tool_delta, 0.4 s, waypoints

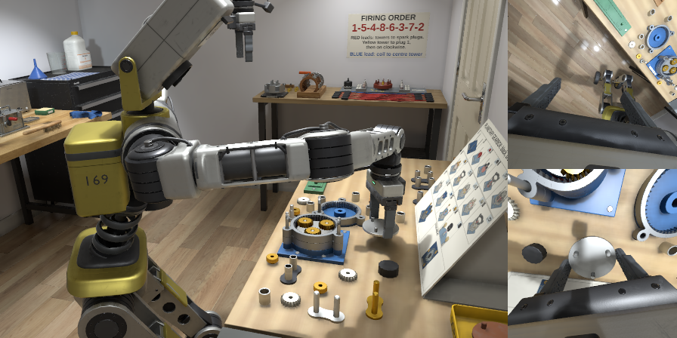R 286 492 934, 0 100 0, -8 0 100, 83. L -32 137 1342, 0 100 0, 24 0 -97, 110. Base. Camera 1366, -1 35 94, 100 3 0

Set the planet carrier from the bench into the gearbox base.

R616505416500500490490 L500500500 B500500500
